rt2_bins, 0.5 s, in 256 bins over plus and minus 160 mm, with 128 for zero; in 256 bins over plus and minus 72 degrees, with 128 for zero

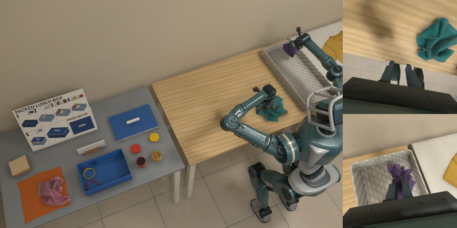R 742 -355 958, 48 -24 -84, -11 -97 21, 12. L 339 157 984, 0 0 -100, 0 -100 0, 32. Base. Camera -412 1029 2601, 49 -19 -85, -38 -93 -1

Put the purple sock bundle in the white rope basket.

0 129 164 59 128 127 127 241 128 128 128 128 128 128 182 128 128 128
